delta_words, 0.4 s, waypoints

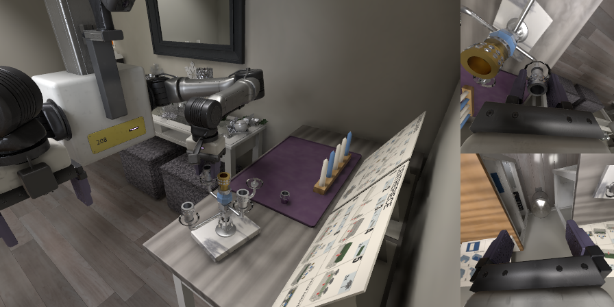R -282 261 297, 0 100 0, 62 0 79, 94. L -73 395 619, 0 100 0, -93 0 37, 37. Base. Camera 593, -1 48 88, 100 2 0

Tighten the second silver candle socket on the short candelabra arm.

R right 0 L up 1 ccw 51 B499500500
